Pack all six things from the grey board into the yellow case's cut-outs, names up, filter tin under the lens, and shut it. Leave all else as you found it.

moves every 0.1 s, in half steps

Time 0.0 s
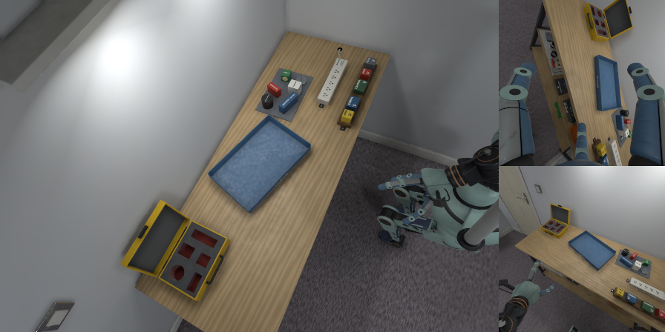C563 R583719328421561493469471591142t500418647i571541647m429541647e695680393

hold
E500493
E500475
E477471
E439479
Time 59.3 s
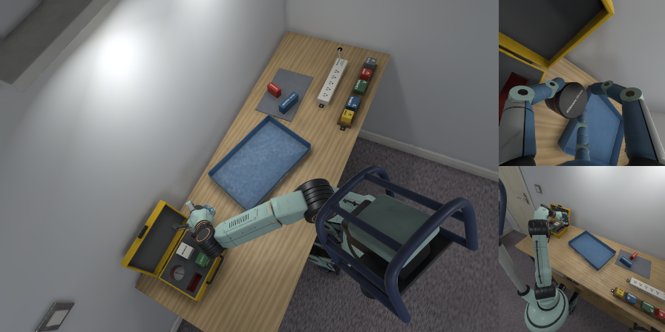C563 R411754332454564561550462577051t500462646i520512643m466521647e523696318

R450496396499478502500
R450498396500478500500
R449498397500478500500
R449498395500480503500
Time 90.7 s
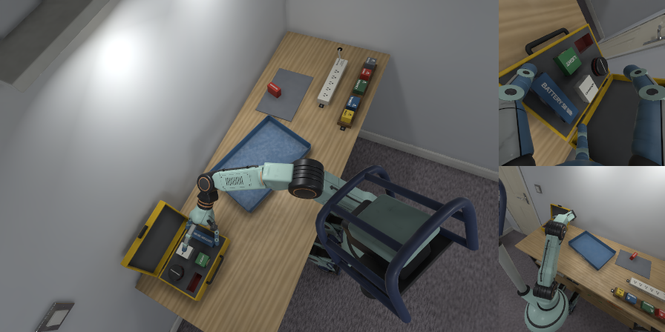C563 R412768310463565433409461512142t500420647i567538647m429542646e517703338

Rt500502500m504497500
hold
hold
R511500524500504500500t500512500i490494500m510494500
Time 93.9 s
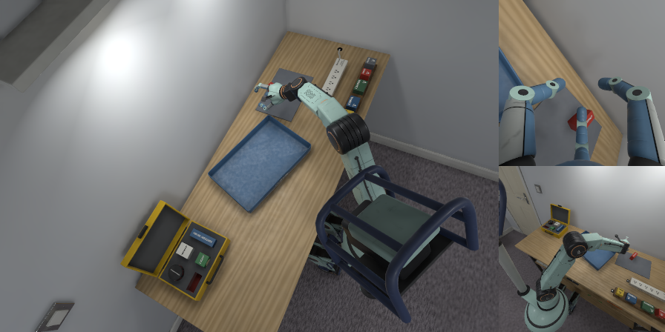C563 R481765475433560544522459589058t500463646i532518647m468518647e550694370

R543500606502528501500
R543500606500526503500
R541506602502524501500
R532530582500520500500
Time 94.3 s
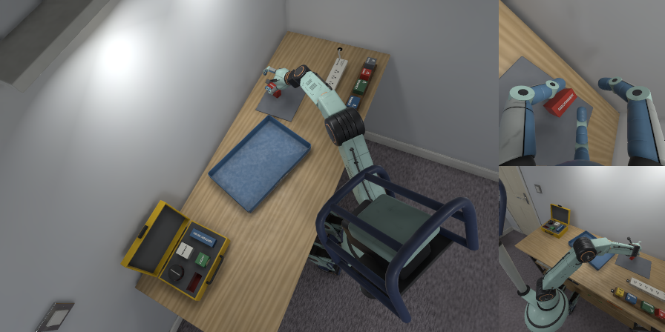C563 R490766498442559556539460583058t500463646i532518647m468518647e550703382

R522550556500516500500
R509556530502510501500
R502548510
R500528500
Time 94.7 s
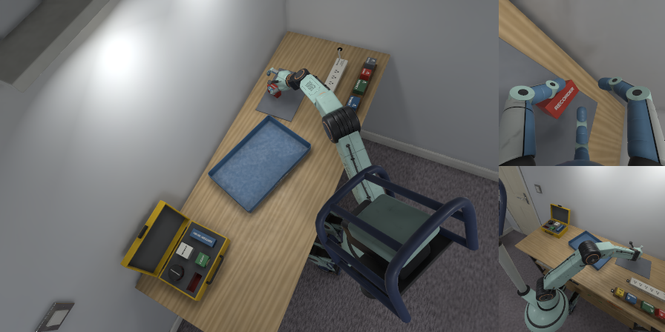C563 R493777504445559559544460581058t500463646i532518647m468518647e550709388

hold
hold
hold
hold
R498518499
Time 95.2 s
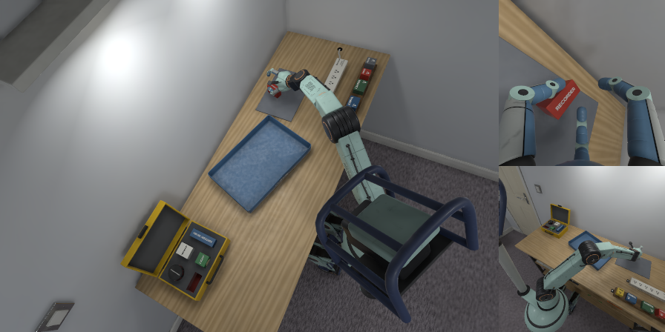C563 R492777504445558559544460580058t500463646i532518647m468518647e549710388

R500536497501502498500
R500538497
R500530500
R500516500
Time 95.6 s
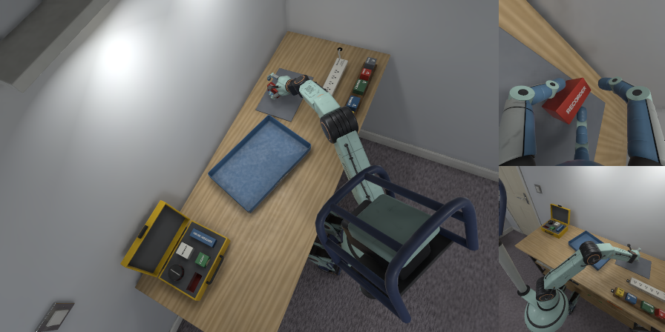C563 R492785503446559560544459580058t500463646i532518647m468518647e548712390

hold
hold
hold
R500498500t500505501i495497500m506497500
Rt500511501i489494500m511494500
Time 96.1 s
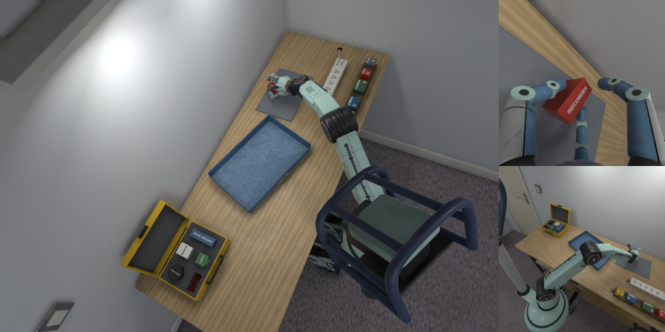C563 R492785503446559560544459580053t500466647i530517647m470517647e548712390

Rt500511500m511494500
Rt500513500i489494500m511494500
Rt500513500i489494500m511494500
Rt500502499i498499499m503498498
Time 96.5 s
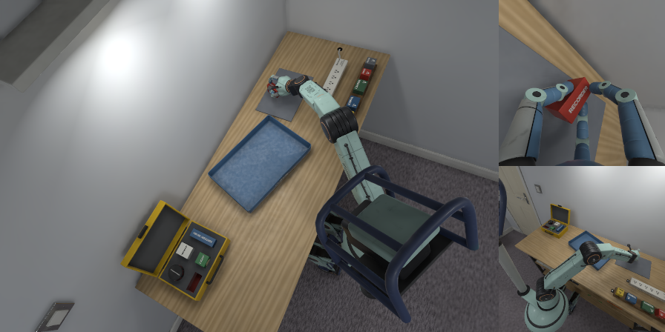C563 R492785503446559560544459580029t500477648i517510647m479515649e548712390

Rt500503497i497498497m507493495
Rt500506495i494496495m512489492
Rt500511494i490494494m514489492
Rt500513495i490494495m514489493
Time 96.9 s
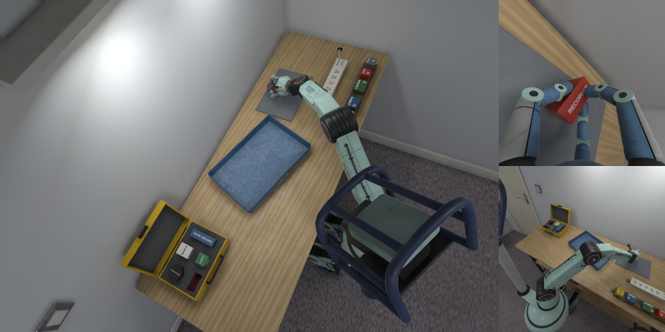C563 R492785503446559560544459580023t500476646i510506642m482514646e548712390

R500494500t500514494i493496496m513487492
R500472500m512485493
R498446496500498500500i498499500
R490424477498494499500m511484493
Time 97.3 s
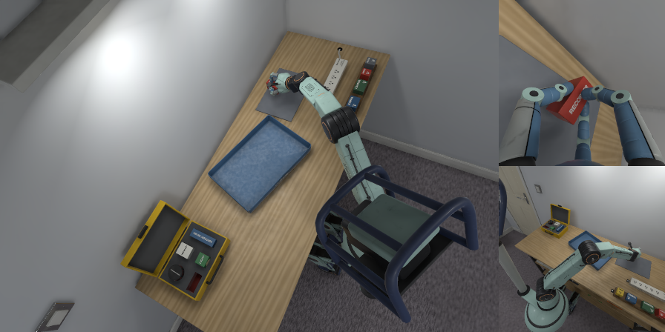C563 R492777502445559559543459580020t500477646i507504640m483514646e549710388

R484414453498490499500
R473436425500484500500m511483492
R464466404500482500500
R459486395497480500500
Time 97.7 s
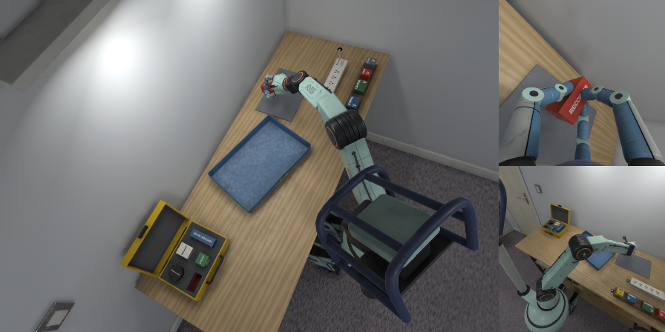C563 R485765485439559553534459585019t500476646i506504640m483514646e550699377

R458494389497478500500t500513495m510482492
R458496389498476499500
R460496391498474499500
R460496391497474500500
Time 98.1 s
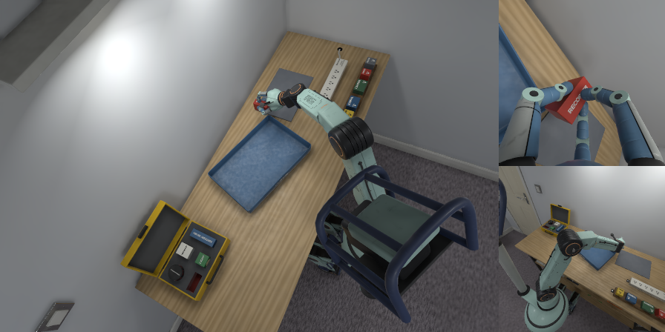C563 R476764460431560540518460590019t500476646i506503640m482513646e551691364

R457496391499474502500
R457496391500472500500
R458496389498470499500
R460496391497470500500
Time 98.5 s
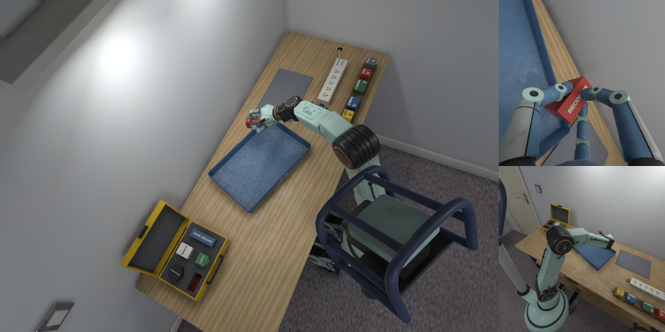C563 R467763436424560526499460592019t500476646i506503640m482513646e552686354

R458496389497470500500
R457496391498468499500
R458496392498468499500
R457496391497468500500i500500499m510482492
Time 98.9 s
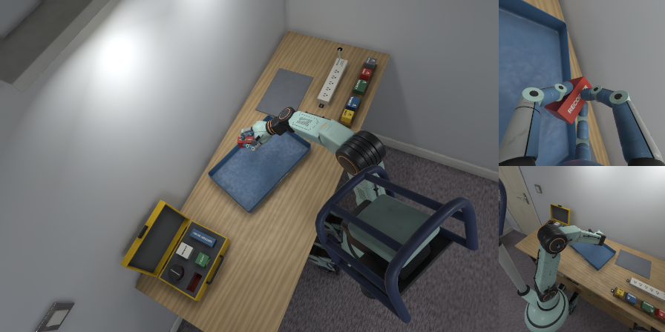C563 R458762411420560507479461589019t500476646i506503640m482512646e553683346

R457496391497468500500
R457496391497468500500
R457496391497468500500
R457496391498466499500
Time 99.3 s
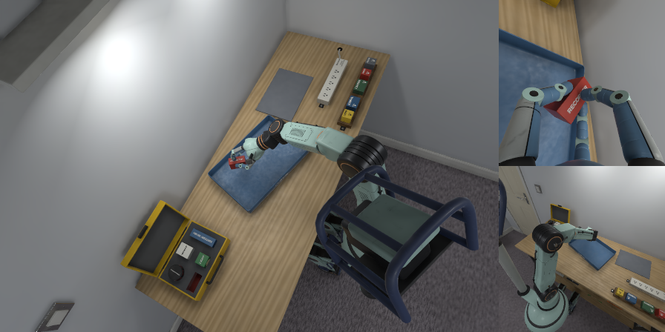C563 R449761386421560488458462582020t500475647i505503639m481512646e554682342

R457496391500466500500
R457496391499468502500
R457496391497468500500
R457496391498468499500
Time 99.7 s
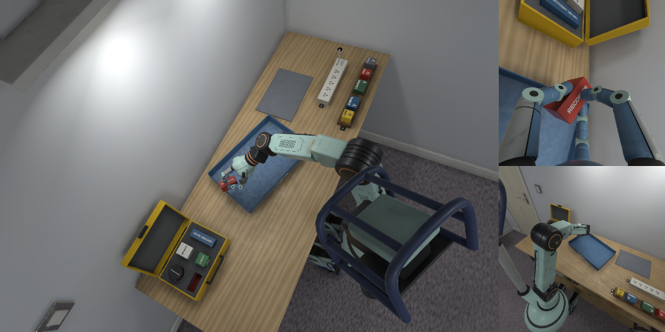C563 R440760362426560469440462570020t500475647i505503639m481512646e551682340

R454496391497468500500
R455496390497470500500
R455496390497470500500
R457494391499470502500
